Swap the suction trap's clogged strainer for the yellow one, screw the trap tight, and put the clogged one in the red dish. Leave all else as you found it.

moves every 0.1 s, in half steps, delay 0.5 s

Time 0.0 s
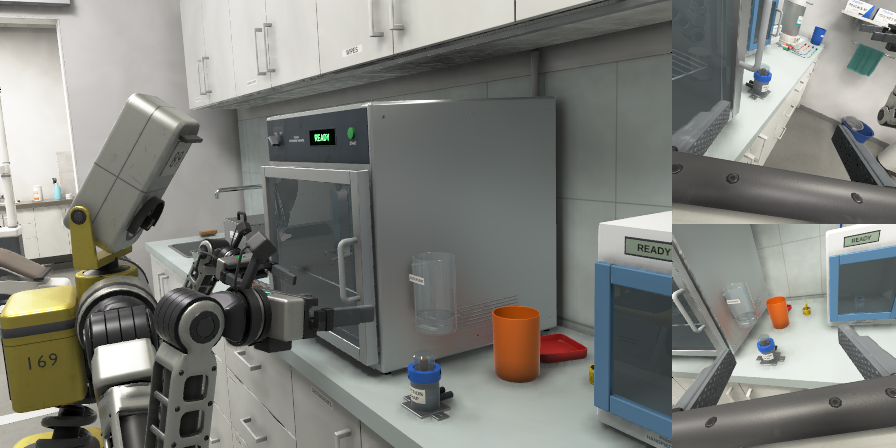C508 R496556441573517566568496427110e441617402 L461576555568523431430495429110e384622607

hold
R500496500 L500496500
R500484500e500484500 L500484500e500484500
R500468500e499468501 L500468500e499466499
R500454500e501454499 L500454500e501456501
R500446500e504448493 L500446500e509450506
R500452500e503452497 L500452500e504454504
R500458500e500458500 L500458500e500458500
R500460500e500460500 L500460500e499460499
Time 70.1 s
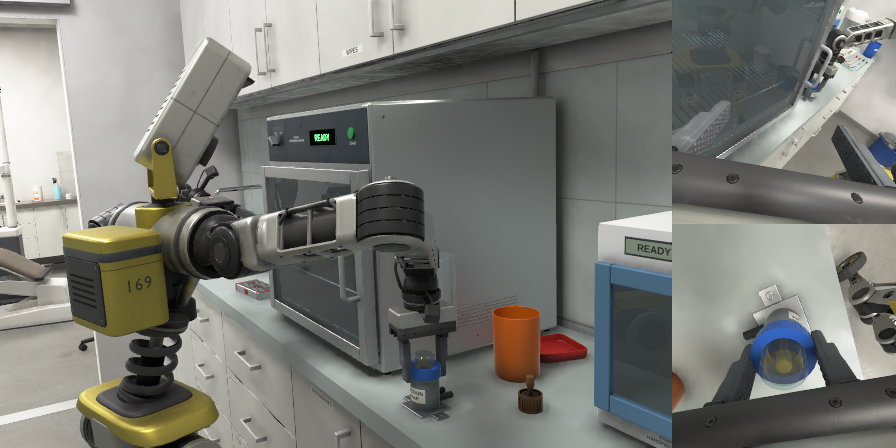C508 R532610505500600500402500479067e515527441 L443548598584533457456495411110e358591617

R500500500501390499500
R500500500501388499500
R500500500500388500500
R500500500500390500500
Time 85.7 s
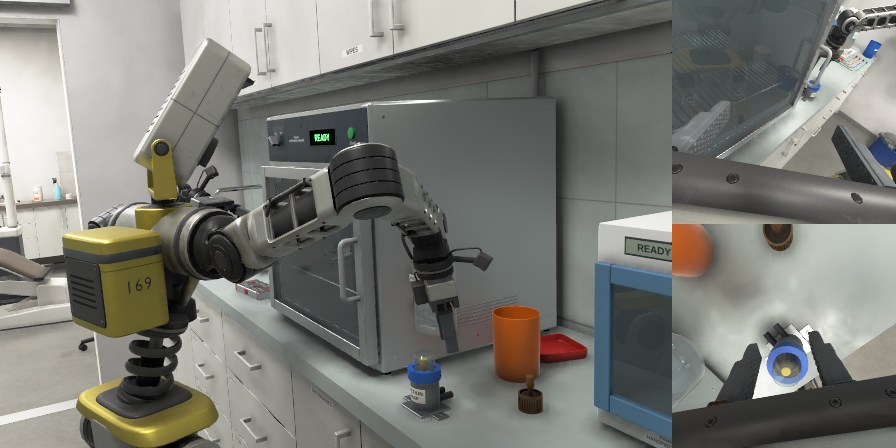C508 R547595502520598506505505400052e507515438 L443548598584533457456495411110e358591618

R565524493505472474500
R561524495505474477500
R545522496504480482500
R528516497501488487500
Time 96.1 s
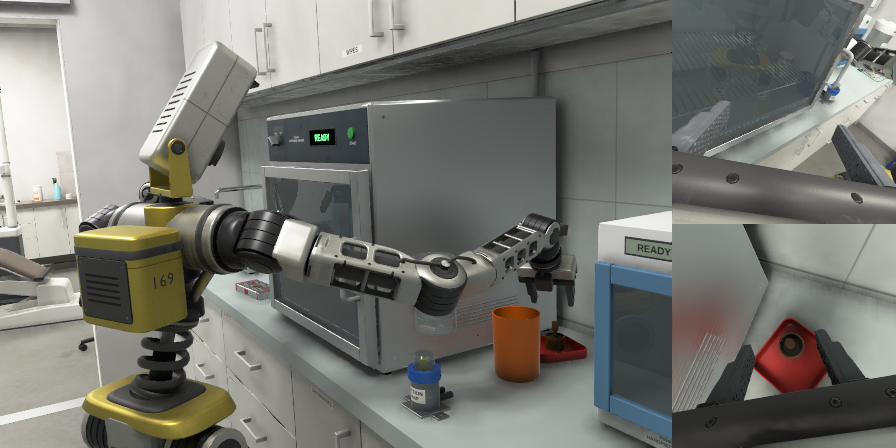C508 R608593563530581551586500449070e537564489 L432548607590533472471495404110e345591612

hold
hold
hold
hold
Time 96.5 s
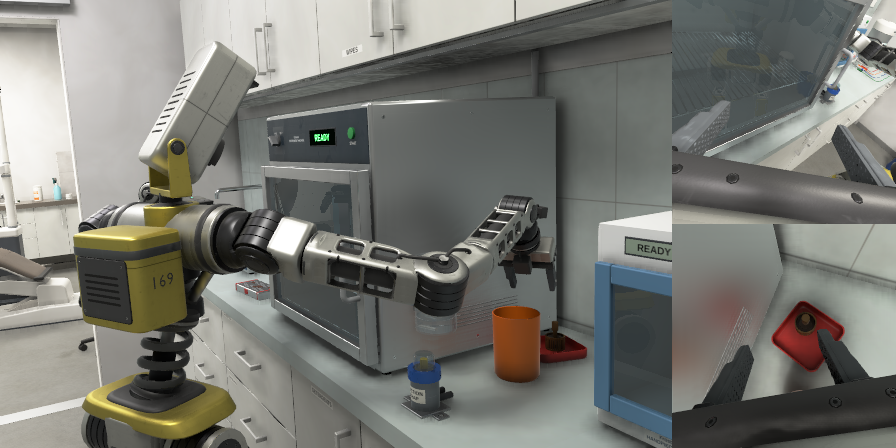C508 R598585560529582550586500449070e536560480 L432548607590533472471495404110e345591612

hold
R500500503
hold
hold
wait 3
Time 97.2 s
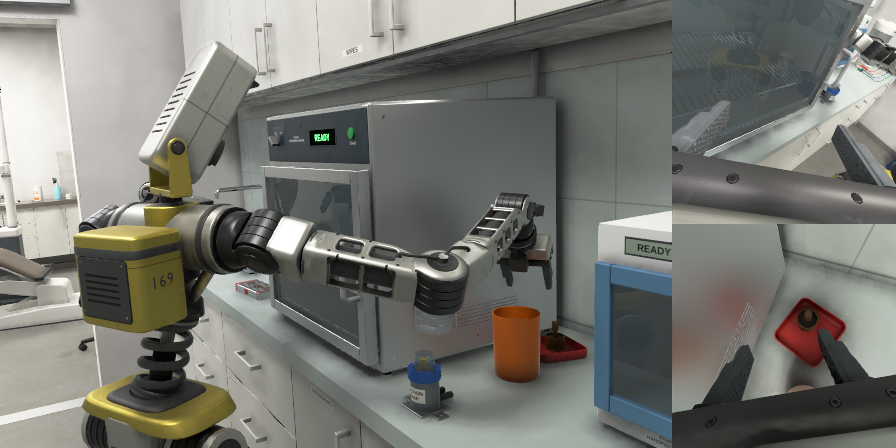C508 R597585560529582550586500449070e536560480 L432548607590533472472495404110e345591612

hold
hold
hold
hold
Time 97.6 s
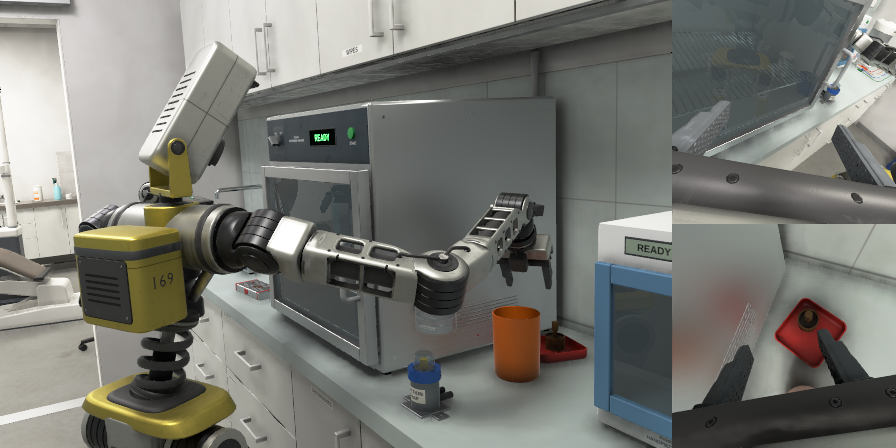C508 R597585560529582549586500449070e536560480 L432548607590533472472495404110e345591612

hold
hold
hold
hold
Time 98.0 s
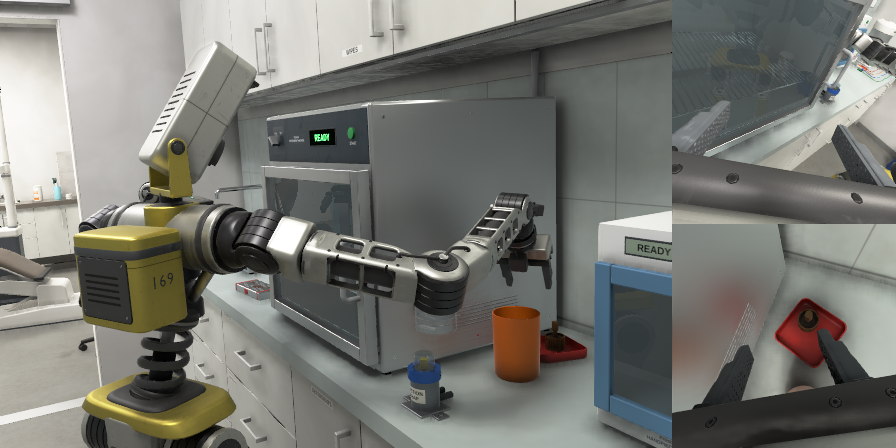C508 R597585560529582549586500449070e536560480 L432548607590533472472495404110e345591612

done
